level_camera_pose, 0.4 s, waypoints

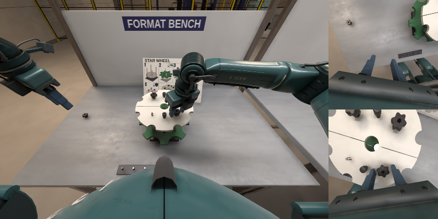R 53 330 318, -10 98 18, 87 0 49, 43. L -328 233 263, 6 99 13, 91 0 -42, 43. Base. Head 0 45. Camera 542, 0 71 71, 100 0 0
R513583329490598518587500549043 L418558316506599513591500458043 B500500500 E500500

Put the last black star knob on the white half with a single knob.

R521570328490598518587500549043 L407573329504599516598500480049 E500499
